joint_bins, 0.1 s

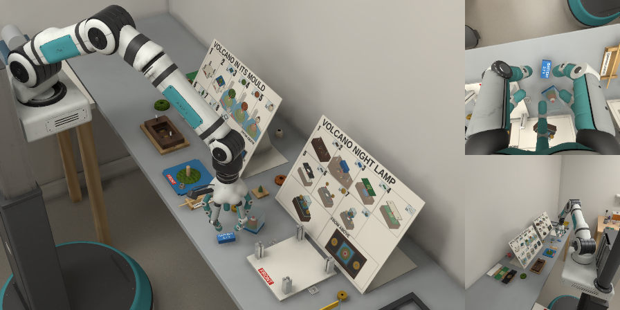R joints 65 52 78 0 50 -88, 335 -578 958, 0 0 -100, 92 40 0, 65, tips 0 -41 146, 39 -12 147, 24 33 147, -24 33 147, -39 -13 147. Torso joints 785. Base. Camera -339 -1595 2196, 43 64 -64, 83 -56 0

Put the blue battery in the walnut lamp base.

128 128 130 128 126 99 107 128 128 128 128 128 128 128 128 128 128 128 128 128 128 128 128 128 128 128
